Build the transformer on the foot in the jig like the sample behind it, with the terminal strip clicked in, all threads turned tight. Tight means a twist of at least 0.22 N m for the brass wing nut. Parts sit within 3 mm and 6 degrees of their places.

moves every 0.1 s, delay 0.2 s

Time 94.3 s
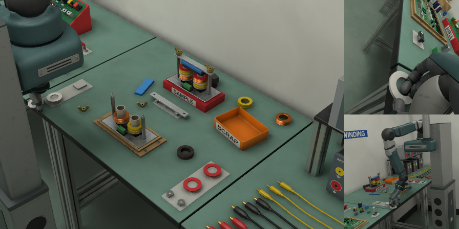C538 R381784620502600501461500592003t517534606i518560607m507544574e386647618

hold
Ri500495500
Ri500496500
Ri500496500
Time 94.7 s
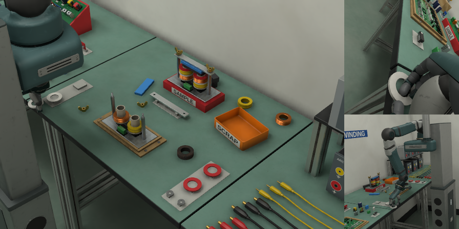C538 R381784620502600501461500592005t517530606i519556607m507544574e386647618

Rt500501500i500499500
Rt500504499i500499499m500500498
Ri500499499m500500497
Rt500504499i500498499m500500497
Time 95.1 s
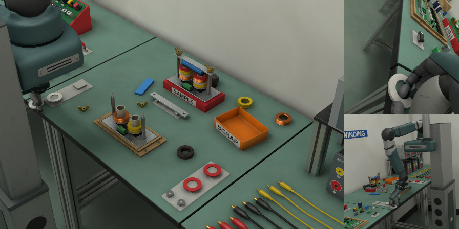C538 R381784620502600501461500592004t517530606i519553607m507544574e386647618

Rm500500497
Rm500500497
Rm500500497
hold
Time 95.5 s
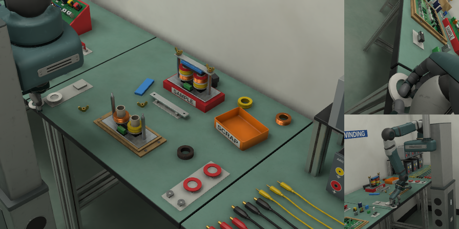C538 R381784619502600501461500592002t517532606i519555608m507544570e386647618

R500500500m500500497
R500497500
R500495501t500501499i501495498m500500497
R501494501t500502499i501494497
